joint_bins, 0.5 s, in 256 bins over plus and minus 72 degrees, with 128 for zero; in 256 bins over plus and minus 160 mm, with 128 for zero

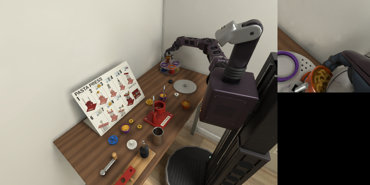R joints 100 81 -111 55 105 -45 -13, 459 -627 98, 0 0 -100, 95 -30 0, 45, tips 13 10 105, 20 67 105, 5 67 105, -8 35 48, -18 35 43. Torso joints 598. Base. Camera 163 557 739, 36 -67 -65, -91 -42 -8

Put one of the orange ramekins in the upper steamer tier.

125 128 128 127 130 130 127 94 128 128 128 128 128 128 128 128 128 128 128 128 128 128 128 128 128 128 128
